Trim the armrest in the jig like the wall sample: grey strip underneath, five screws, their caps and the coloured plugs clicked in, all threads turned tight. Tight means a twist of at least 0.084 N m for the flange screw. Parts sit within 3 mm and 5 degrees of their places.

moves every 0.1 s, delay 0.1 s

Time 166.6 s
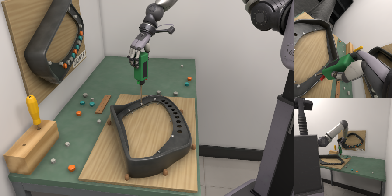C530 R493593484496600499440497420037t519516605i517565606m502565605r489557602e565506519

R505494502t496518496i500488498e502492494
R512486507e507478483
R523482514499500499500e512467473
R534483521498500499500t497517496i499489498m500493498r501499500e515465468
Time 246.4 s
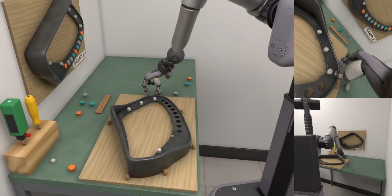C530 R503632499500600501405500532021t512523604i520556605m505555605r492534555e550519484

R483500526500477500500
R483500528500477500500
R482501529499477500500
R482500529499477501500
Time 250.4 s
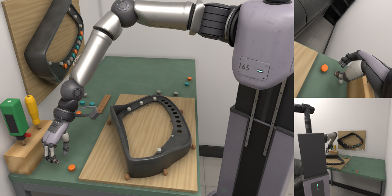C530 R434633397500600500446500416021t512523604i520556605m505555605r492534555e483541459

R490483508500492500500
R483474514500487500500
R480470517500483500500
R482476516500483500500
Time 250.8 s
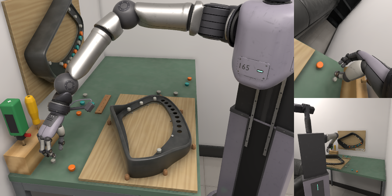C530 R430628400500600500454500411021t512523604i520556605m505555605r492534555e484543464

R486487513499485500500
R490504509
R493517507
R496526504
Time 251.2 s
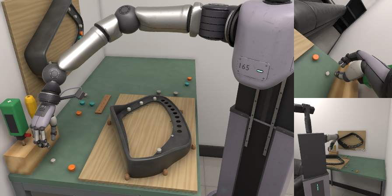C530 R425625405500600500468500405021t512523604i520556605m505555605r492534555e484548466

R498530501
R500529500
R501526499
R501517500
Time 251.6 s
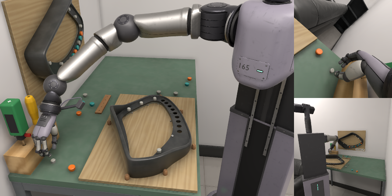C530 R423634405500600500469500405021t512523604i520556605m505555605r492534555e484554462

hold
hold
hold
hold
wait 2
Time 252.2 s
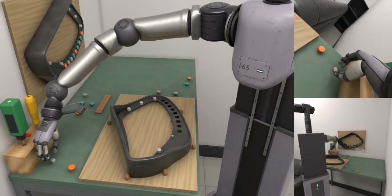C530 R423638405500600500469500405021t512523604i520556605m505555605r492534555e484557460

R501498500
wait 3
R501504500
R501509500
R502513500501499500500
R502513500
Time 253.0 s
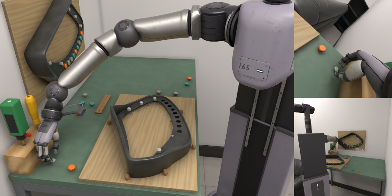C530 R423639405500600500469500405021t512523604i520556605m505555605r492534555e484557460

R501509500
hold
hold
hold
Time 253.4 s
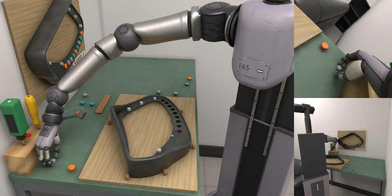C530 R423643406500600500470500405021t512523604i520556605m505555605r492534555e484560458

Rt500503500i500496500m500497500
Rt500504500m500496500
Rt500504500i500495500m500496500
Rt500504500i500495500m500496500
Rt500504500i500495500m500496500
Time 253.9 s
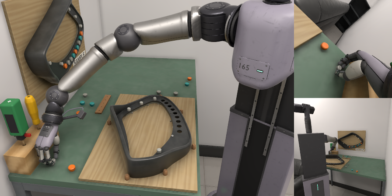C530 R423643406500600500470500405013t513526604i520552605m505552605r492534555e484560458

Ri500495500m500496500
Rt501500500i500499500m500499500
Rt501505499i500498499m500499499r500500499
Rt501506498m500499499r500500497
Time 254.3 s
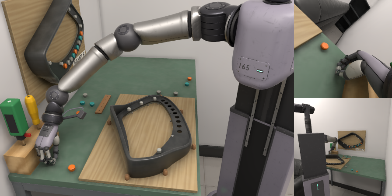C530 R423643405500600500470500405010t513526605i520549606m505549605r492534555e484560458

Rt500508498i499497499m500497499
R501498499i499496499
R501491499t500505499r500500498
R501481499r500500498
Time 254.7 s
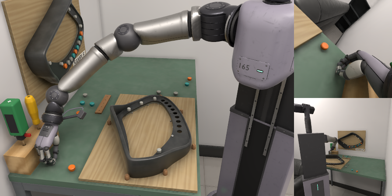C530 R423643405500600500470500405009t513528604i520549606m505550605r492534552e484560458

R502466499
R506456499
R516456495500498500500t501506498r500501499
R528465492500496500500
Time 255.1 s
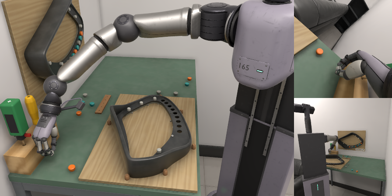C530 R424632405500600500470500405009t512527605i520548605m505549605r492534551e484553461

R541481487500493500500
R549495483500492500500e506488520
R554504481500491500500
R553507482500491500500
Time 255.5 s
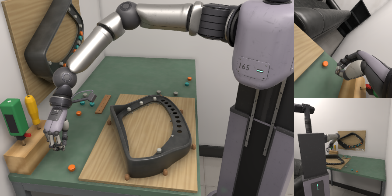C530 R437626401500600501477500403009t513528604i520549605m505549605r492535550e485545469

R546507485500492500500
R535505488500494499500
R521503493
R511501496
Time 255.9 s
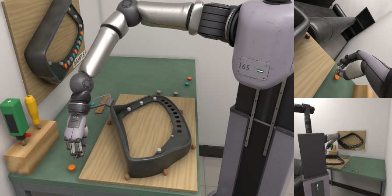C530 R452628396500600500485500401009t513528604i520549605m505549605r492535550e486543471

hold
hold
hold
B500500499
B498499493
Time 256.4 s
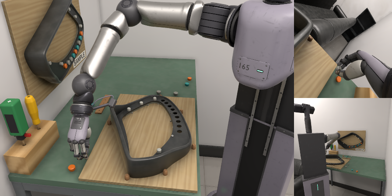C530 R453629396500600501486501401009t513528604i520549605m505549605r492535550e486543471

B496497482
R501499501 B494495468
B491494456
B488493445
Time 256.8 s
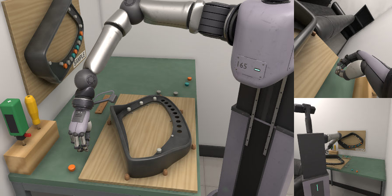C530 R451629407500600501479501402009t513528604i520549605m505549605r492535550e488543478

B487491436
B486490429
B484490425
B484490423
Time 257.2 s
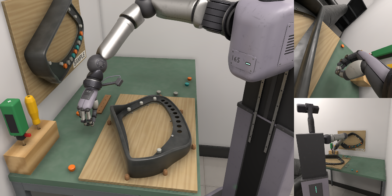C530 R450629442501600500461501408009t513528604i520549605m505549605r492535550e500543503

R502498499500500501500 B484490423
B485490426
B486490432
B488492440
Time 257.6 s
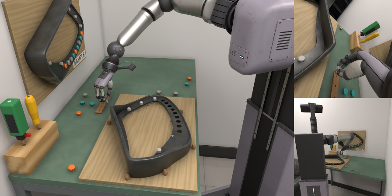C530 R458628481500600500441500419009t513528604i520549605m505549605r492535550e520543530

B490493450
B492495461
B494496473
R500500499 B497498487
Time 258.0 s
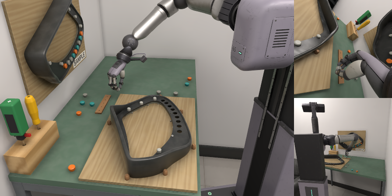C530 R467628504500600500431500428009t513528604i520549605m505549605r492535550e537543545

hold
hold
hold
hold
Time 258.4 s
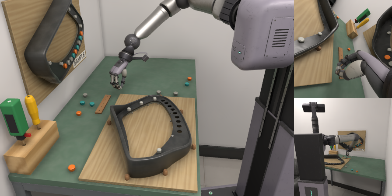C530 R468629506500600500430500429009t513528604i520549605m505549605r492535550e540543547

hold
R508499489500498500500
R515500477500496500500
R525500463500493500500
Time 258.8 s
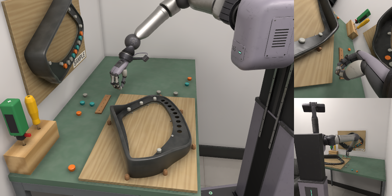C530 R469629504500600500430500428009t513528604i520549605m505549605r492535550e540543547

R531500454500492500500
R535500448500490500500
R537500445500490500500
R538500445500490500500
